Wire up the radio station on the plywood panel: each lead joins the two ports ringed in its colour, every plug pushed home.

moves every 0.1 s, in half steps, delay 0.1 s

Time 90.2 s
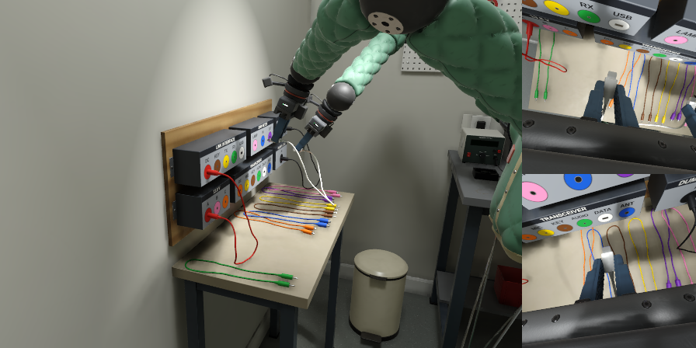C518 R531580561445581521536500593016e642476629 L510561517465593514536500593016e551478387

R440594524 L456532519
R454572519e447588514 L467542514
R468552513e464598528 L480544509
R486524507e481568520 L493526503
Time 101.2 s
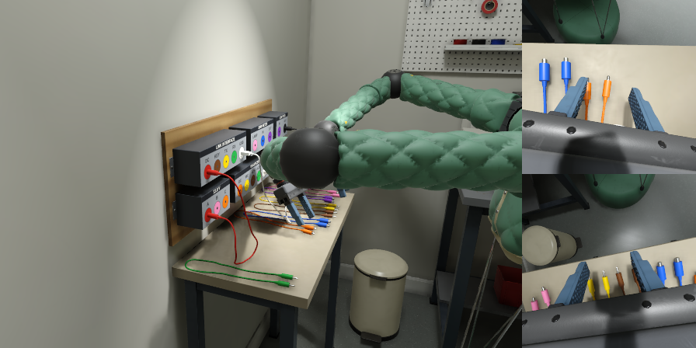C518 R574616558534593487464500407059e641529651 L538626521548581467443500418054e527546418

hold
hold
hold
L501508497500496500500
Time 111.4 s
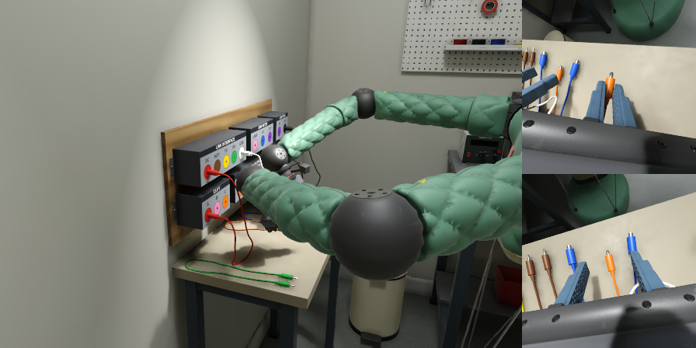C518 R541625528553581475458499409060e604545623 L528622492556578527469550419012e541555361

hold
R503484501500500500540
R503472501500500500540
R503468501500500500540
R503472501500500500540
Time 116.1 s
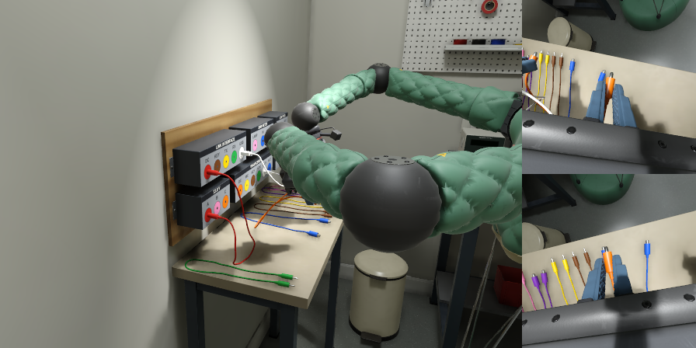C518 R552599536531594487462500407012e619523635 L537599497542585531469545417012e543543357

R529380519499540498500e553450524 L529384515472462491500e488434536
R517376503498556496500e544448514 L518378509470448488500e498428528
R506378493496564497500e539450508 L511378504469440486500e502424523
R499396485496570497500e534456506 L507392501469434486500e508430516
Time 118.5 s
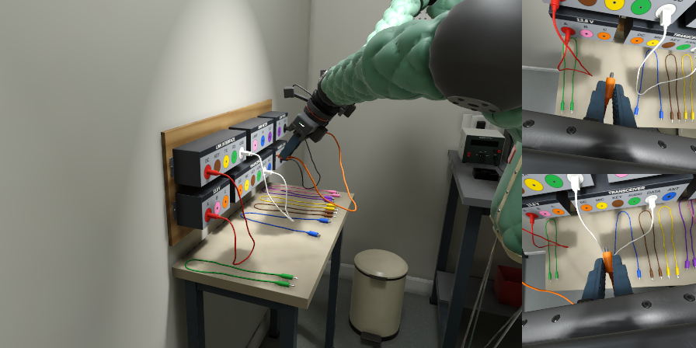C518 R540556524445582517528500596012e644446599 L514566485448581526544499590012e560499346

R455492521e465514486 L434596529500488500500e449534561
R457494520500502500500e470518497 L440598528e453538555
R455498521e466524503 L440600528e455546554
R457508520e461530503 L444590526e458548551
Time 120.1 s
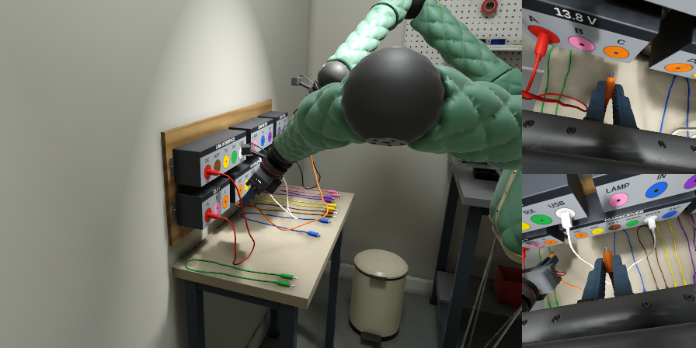C518 R521561532446581521536499593012e630457600 L489601494446581521536499593012e543512366

hold
hold
hold
hold
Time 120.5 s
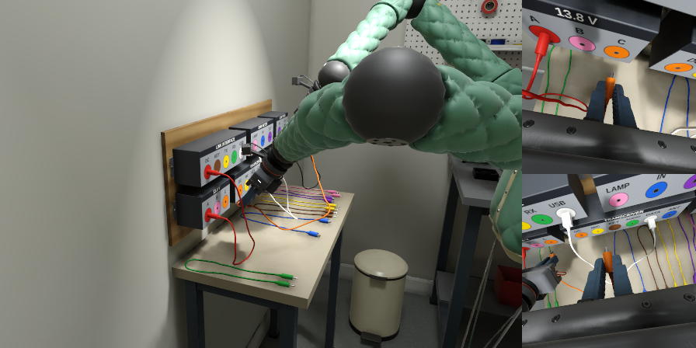C518 R521561531446581521536499593012e630457600 L489601494446581522536499593012e543512366

hold
hold
hold
hold
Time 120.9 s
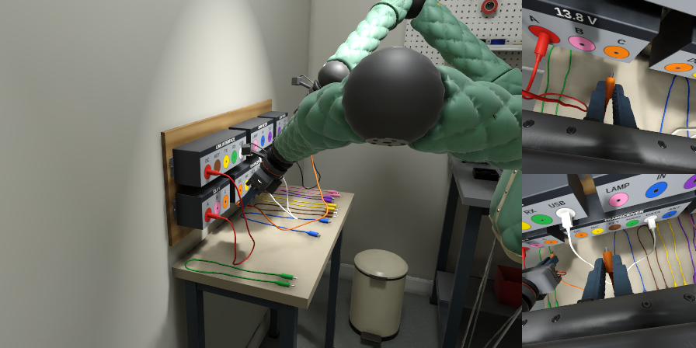C518 R521561532446581521536499593012e630457600 L489601494446581522536499593012e543512366

hold
hold
hold
L490496507
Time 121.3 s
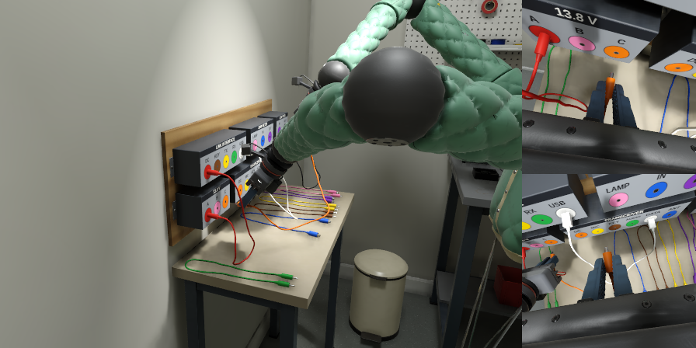C518 R521561532446581521536499593012e630457600 L489601494446581522536499593012e543512366

L479496512498500501500
L476496514
L477496513
L482496509
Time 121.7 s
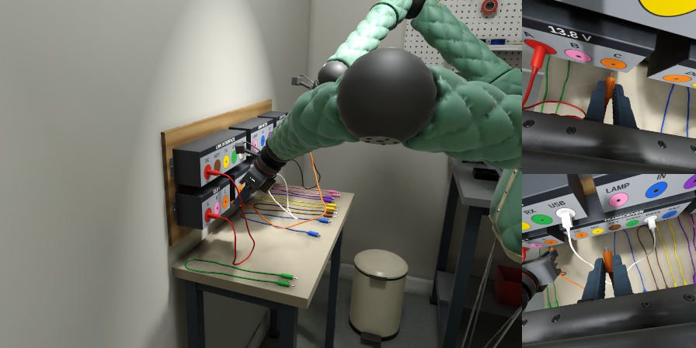C518 R521561532446581521536499593012e630457600 L484601496446581521536500593012e542512369

L486496507e491502519
L488496508
L488496508
L486496509
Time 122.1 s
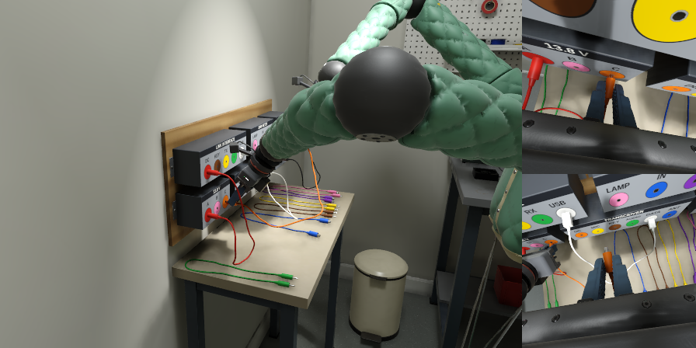C518 R521561531446581521536499593012e630456599 L481601497446581521536500593012e541512371

L485496509
hold
hold
L497496504
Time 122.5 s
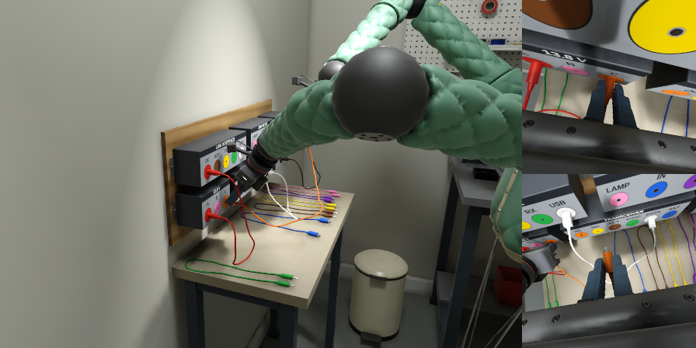C518 R521561531446581521536499593012e630457599 L480601498447582520536500593012e541512372

L501496502502502504511
L503496501
hold
hold
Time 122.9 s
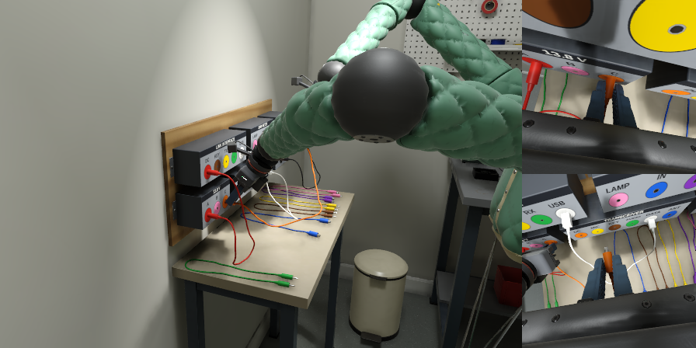C518 R521561532446581521536499593012e630457600 L480601498446581521536500593012e541512372

hold
hold
hold
hold
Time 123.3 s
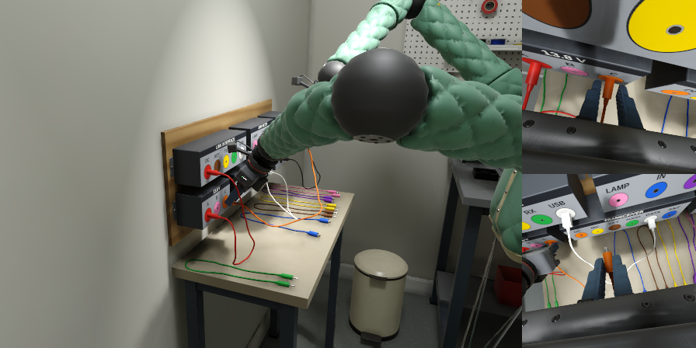C518 R521561532446581521536499593012e630457600 L480601498446581521536500593023e541512372

L506494499
L519474493
L532450489e510482489
L548428484e518470478
L559414479e526464470
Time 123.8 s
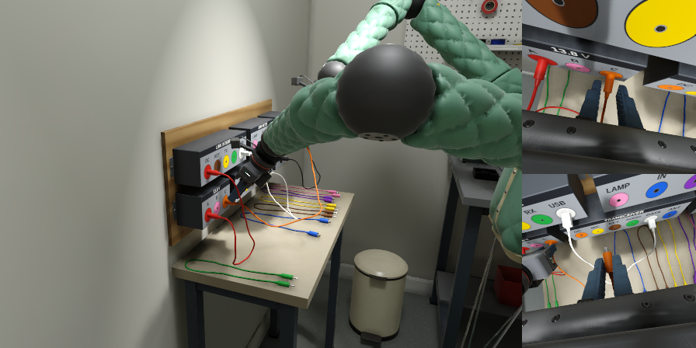C518 R521561531446581521536499593012e630456599 L483596497445581521537500593023e543510369

L561408476e529466467
R502498499 L561406476e529468467
R506500493 L557410471e529472464
R510502480 L550418461e532480456
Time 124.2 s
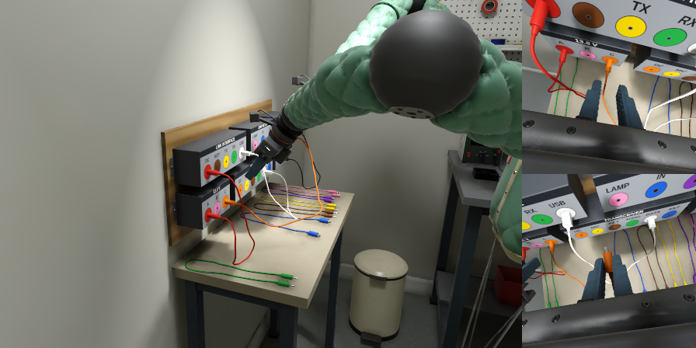C518 R521561531446581521536499593012e630457599 L496577492445581521537500593023e550502360

R511506448 L528438432e539502433
R506510420 L506460409e543526418
R499522403 L500470401e547532416
R487534411 L504470414e543528431
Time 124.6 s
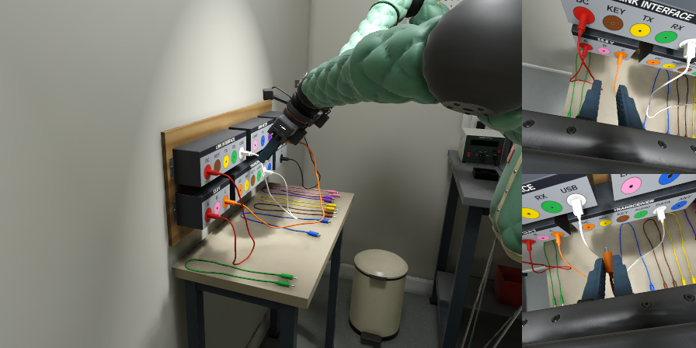C518 R523563521446581521536499593012e625456592 L502564478445581521537500593023e561501344

R469556457498500501500 L516472450e527516459
R452576507 L525476482e512508483
R443584534 L524480500e506500495
R441588534 L522482501
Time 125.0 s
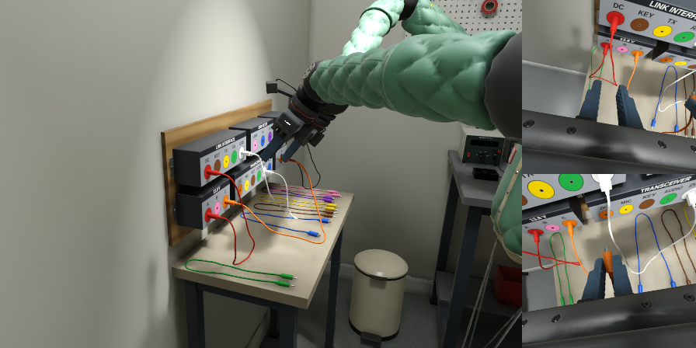C518 R518572509446581522536499593012e613462582 L504559465446581522537500593023e568505333

R443586525 L519486493
R449578518e437600516 L515488489
R457566516e447596523
R468548517 L505494502
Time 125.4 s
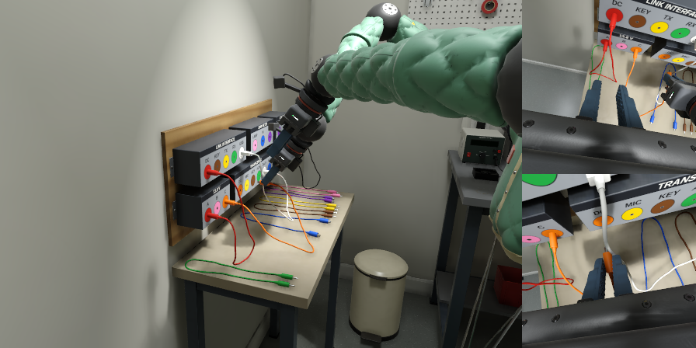C518 R503594515446581521536500593012e601478584 L508556464445581521536500593023e571505331

R485522511
L506496504
hold
L504496500
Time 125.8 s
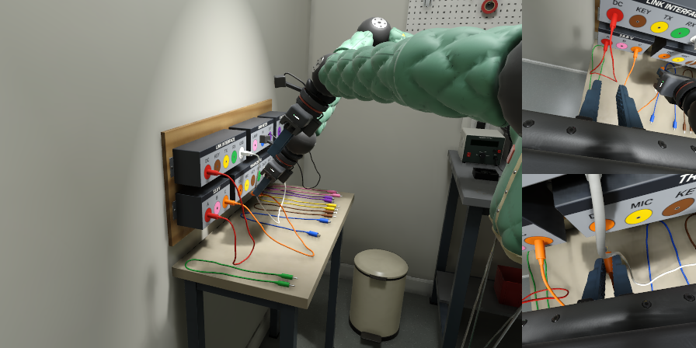C518 R498601518446581521536500593012e598485586 L508556464446581521537500593023e571504331

hold
hold
L504496503
R503496501
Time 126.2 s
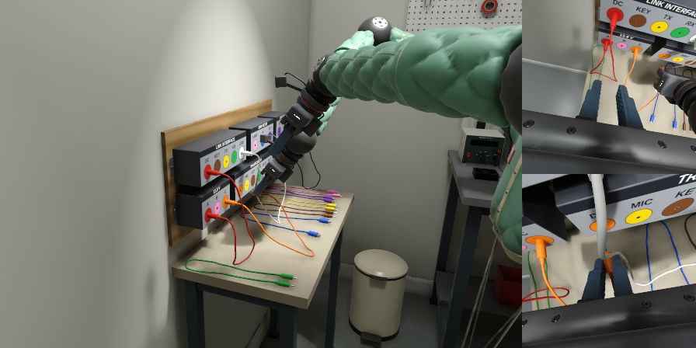C518 R498601517446581521536500593012e598485586 L508556464446581521537500593023e571505331

R504494500
hold
hold
L503496501
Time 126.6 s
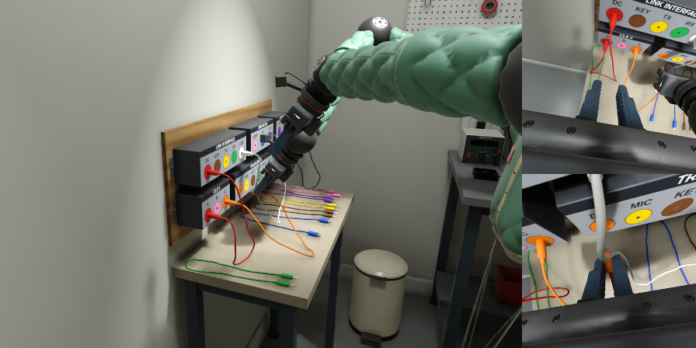C518 R499601517446581521536500593012e598485586 L509556464446581521537500593023e571504331

hold
R494498505
R483498510
R476498514
R476496514
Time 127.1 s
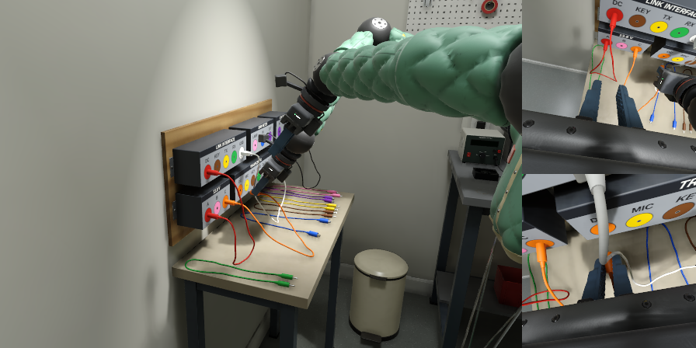C518 R496601518446581521536500593012e597486586 L509556464446581521537500593023e571504331

R481496511
R486496507
R487496506
R487496506e486530502
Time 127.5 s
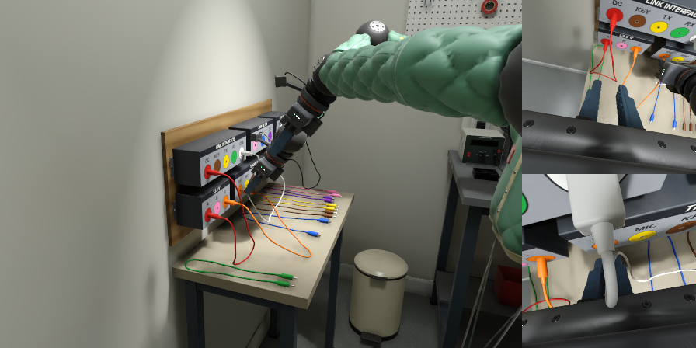C518 R491601520446581521536500593012e596488587 L509556464446581521537500593023e571504331

R486498509e485540511
R483498510e486542513
R483498510e486536509
R485498509500500504500
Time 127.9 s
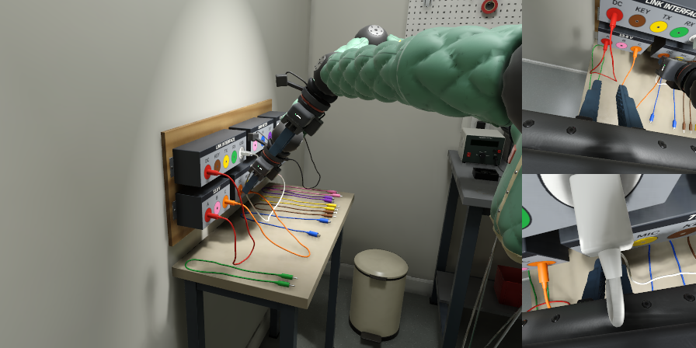C518 R490601521447582521536499593012e596492589 L509556464445581521537500593023e571505331

hold
hold
R494498505
R497498504
R503498501501500502511
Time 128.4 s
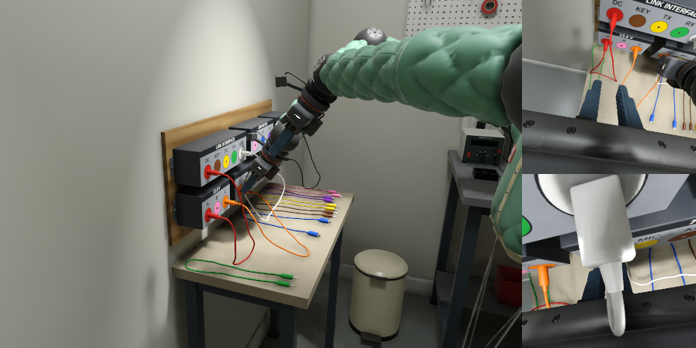C518 R489601521446582521536500593012e595494590 L509556464446581521537500593023e571504331

hold
R504498500
hold
R506490499 L508496498
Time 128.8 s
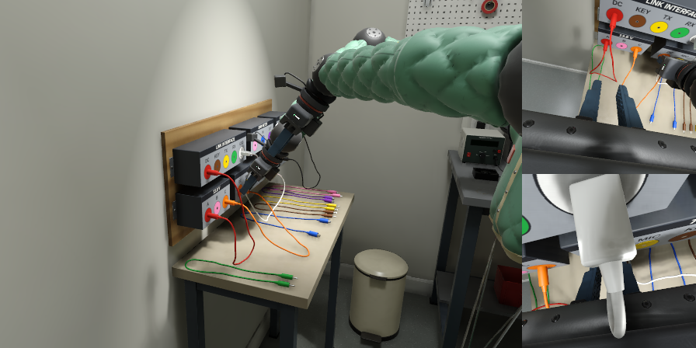C518 R489601521446581521536500593023e595493590 L508556464446581521537500593023e571504331

R520472495 L522496494500510500500
R534448488 L539496488500524500500
R552422480e525458501 L554494479500538500500
R563404475e533444500 L565496474499550498500
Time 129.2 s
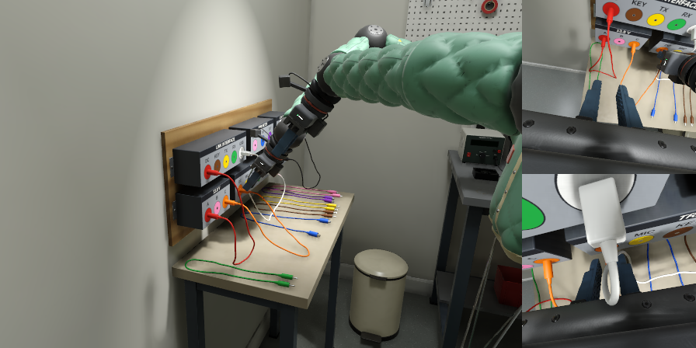C518 R492596520446581521536500593023e598490591 L512556463448581526544500590023e573508327

R566396476e537442503 L565496474498558496500
R564396476500498500500e540446505 L560498478496564495500
R569408477500488500500e543456515 L554498483494568496500
R574424479499476498500e548466531 L552498489493572494500
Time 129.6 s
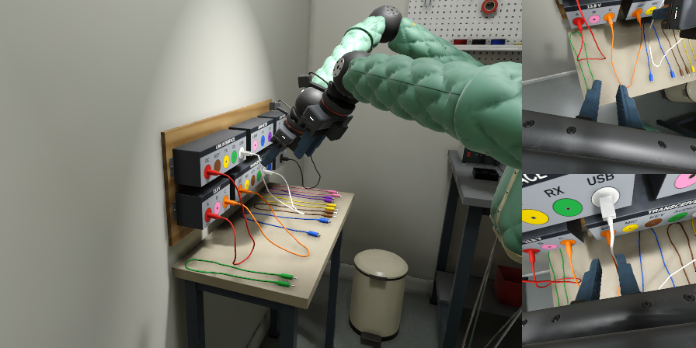C518 R506575514445581521535500594023e608475593 L526556457464583543577500564023e584519314

R590436484497458495500e561478560 L553498499491574495500
R608448491498440492500e574496587 L554498512489574496500
R620460501499432489500e576516601 L553496528488572499500
R625468507499428487500e579530607 L551496538489570501500
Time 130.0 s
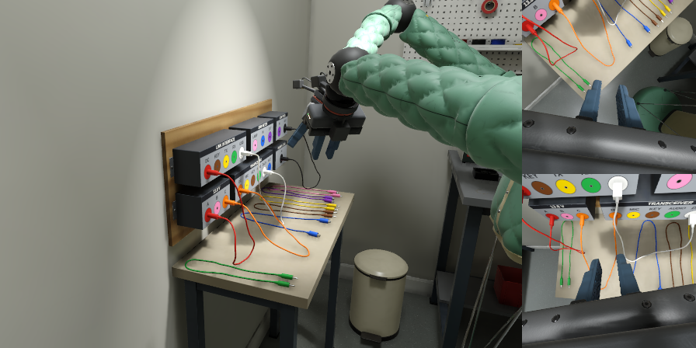C518 R525561511444583504507499600023e623468606 L536556456492586550599500516023e585522312

R620480516502426486500 L547498544489566501500
R621486523504422485500 L545500549490566502500
R611496529507422486500 L544502557491566504500e436454576
R603506536507422488500 L543510559493564503500e436454585
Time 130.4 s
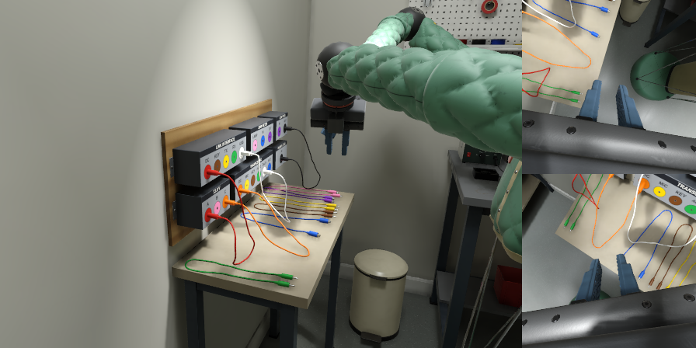C518 R551556514457588479454499589023e641476628 L546556466514590541594500466023e575514323

R591520543508424489500 L541522563493560503500
R577532550508424489504 L538536562494558505504
R559544556509422491500e518586551 L534548563494558507500
R544552561508422494507e512580541 L531558565496558506511
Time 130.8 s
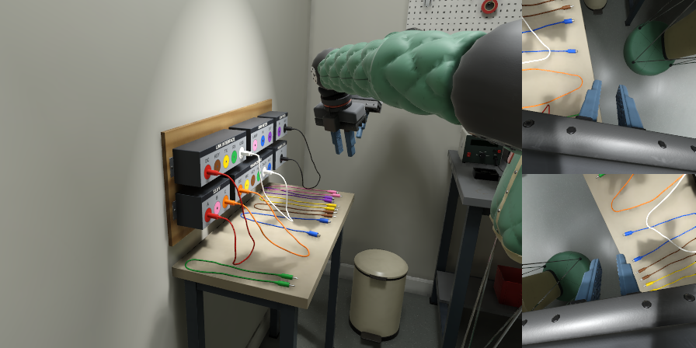C518 R568559522476591467418499557023e652493645 L553560477527592528573500432023e561506340

R532558564509424496500e507574534 L528568564496556506500
R528564564510424498509e499572525 L527576562497554508509
R524572561509422500500e494568520 L524584561498556510500e439514615
R521576559510424502509e489560514 L520588557500554509509e446524611
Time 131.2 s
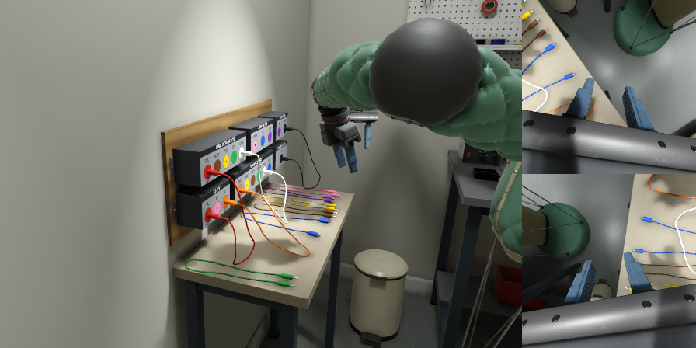C518 R577573537502595468400500495043e655508653 L560576493531595510532500405043e547505363

R518578551511424504500e484554508 L517594550500554509500e451532607
R515584546509424505507e480552505 L514600544500554509507e455542603
R508586536507424506500e473548499 L508600536502554508500e461550591
R502586528504426505500e464546495 L499600527503554505500e469556579
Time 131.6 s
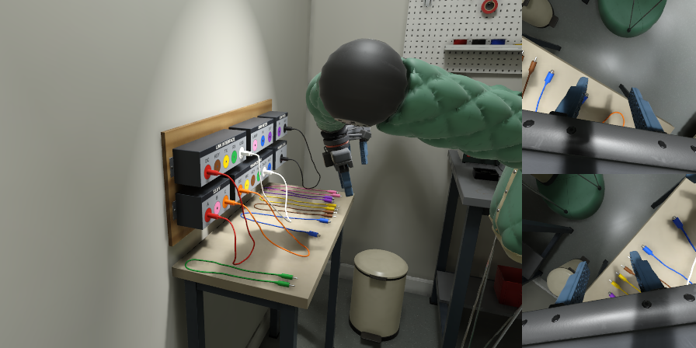C518 R580590549515597479418500442059e653519655 L563597505526596497492500400059e537511385

R494584516503428501500e453546489 L484600518502552504500e473560566
R486578509501438497500e448546483 L466592516500544500500e477562559
R480562505496462491500e452540483 L438570523496526491500e481560553
R475542507493486486500 L418544532492510484500e484554552
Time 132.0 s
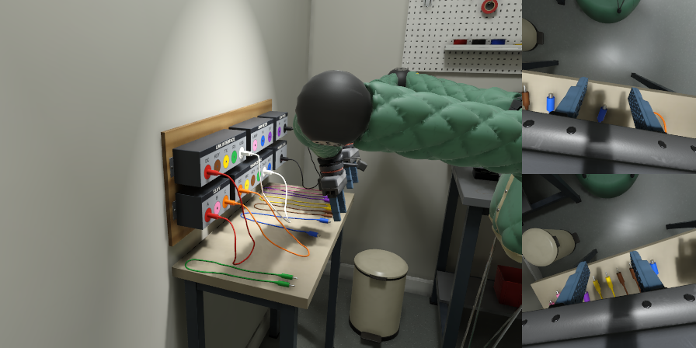C518 R579609554522597490458500409059e646528653 L560619510522597489455500411059e531522399

R479522508493498486500 L424522531492502484500e489538547
R486508504494502487500 L446508521493500490500e493528541
R494498501 L474498510496498495500
R499496498501500497500
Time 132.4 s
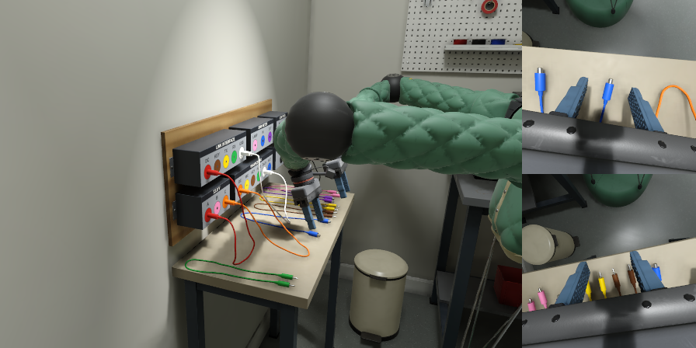C518 R574616556533593486464499407059e641533651 L544626516532593482451500413059e529529408

L501496497
hold
L499498498
hold
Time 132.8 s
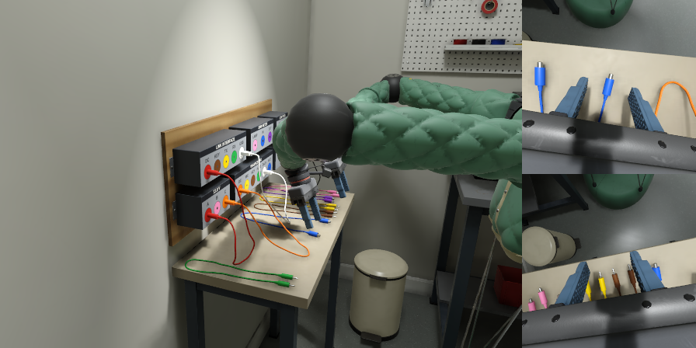C518 R574616556535593487464500407059e640533651 L543626517533593481452500413059e529530408

R501498497 L501496497
R500498496 L500496496
hold
hold
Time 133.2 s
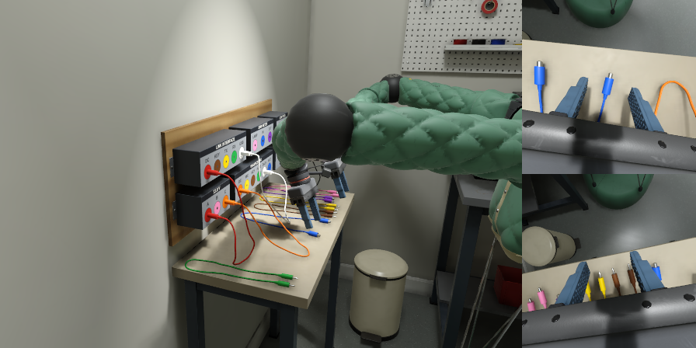C518 R574616556535593487464500407059e639533651 L543626517533593482452500412059e529530408

hold
L501510497500504500465
L501522497500506500500
L502528499
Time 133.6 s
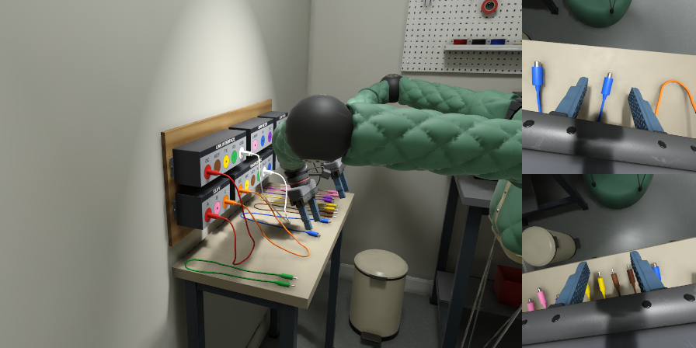C518 R573616555535593487464500407059e639533651 L542627516532593481450500413058e528530408

L502526499502502499500
L501524497
L499520498500502500500
L500512500
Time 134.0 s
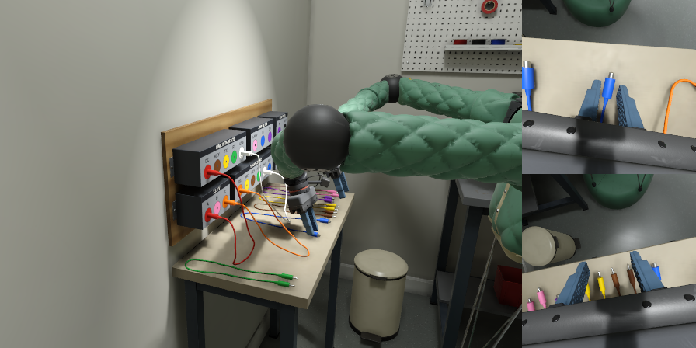C518 R573616555535593487464500407059e639533651 L542633516533593481449500414024e528534409

hold
hold
L501496497501500502476
hold
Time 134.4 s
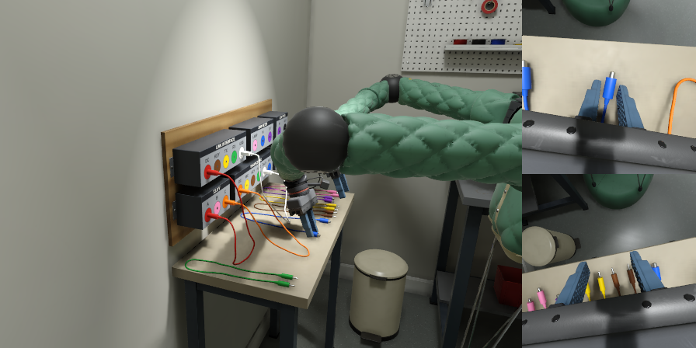C518 R573616555535593487464500407059e639533651 L542635517532593480448500414024e528535410

hold
hold
hold
hold
R501508497498500496500 L501474497502496499500e500496496
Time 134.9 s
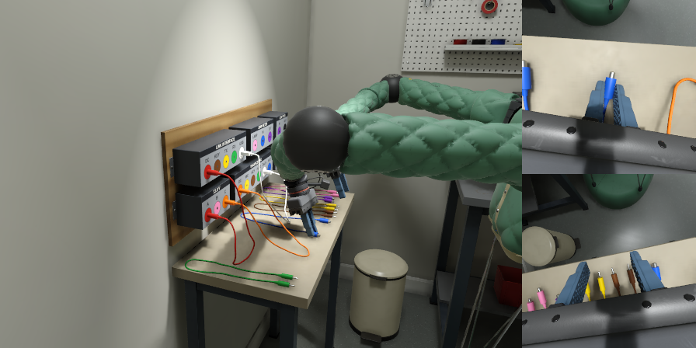C518 R573616555535593487464500407059e639533651 L542635516532593481448500414014e528535410

R500520496497500493500 L501452493508492498500e503486474
R497526488494500487500 L496446486527490496500e508500423
R490524478494498483500 L493456477544488490500e514526385
R474520468494498483500 L490468469550486485500
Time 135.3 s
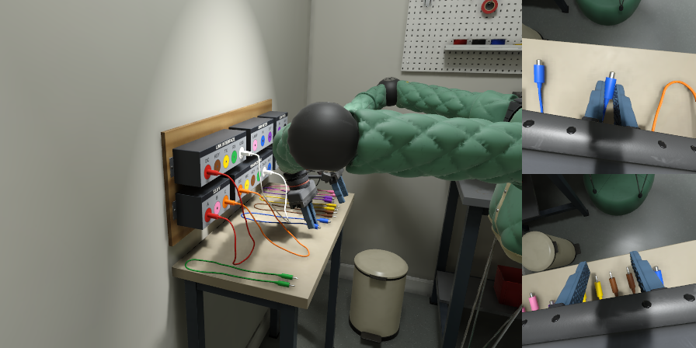C518 R573621554541590484464500407059e637536650 L542626515534594495453512412014e529533401

R459518464495498485500 L490480469550484485500
R444514460493498486500 L492488477544486486500
R436510457494500487500e419530441 L497490488532488489500
R443506463496500491500e430518445 L500494496517492494500
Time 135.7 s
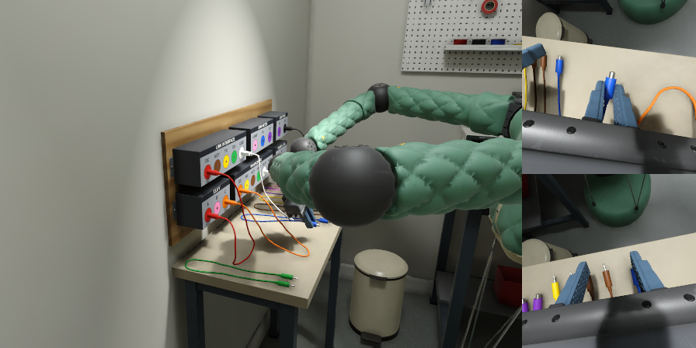C518 R563625546552583481465500406059e625542642 L539622509542586530465546418014e535543374

R458502471497500495500 L503496501505494497500
R478500486
R494496496500500500500
hold
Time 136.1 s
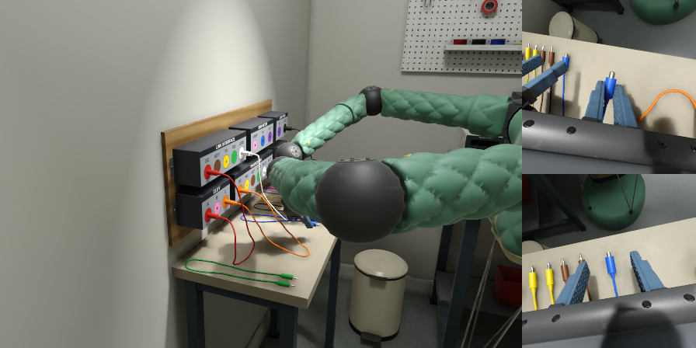C518 R554626541555581479465500406059e615544633 L539622509543583536469550419014e537546369

hold
hold
hold
R504496503
L504498503
